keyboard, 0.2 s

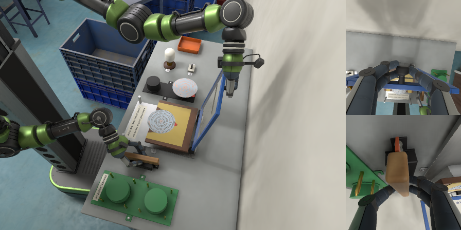R -112 887 357, 68 72 -12, 21 -4 98, 17, tips 0 -17 145, 12 17 145, -12 16 145. L 207 569 470, 20 98 -5, -25 0 -97, 17, tips 0 18 145, 12 -17 146, -12 -15 145. Base. Camera 1761, 2 84 54, 100 -3 0

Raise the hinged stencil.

R> z3 thumb 0 -6 1 index 0 6 1 middle 0 6 1 L> x15
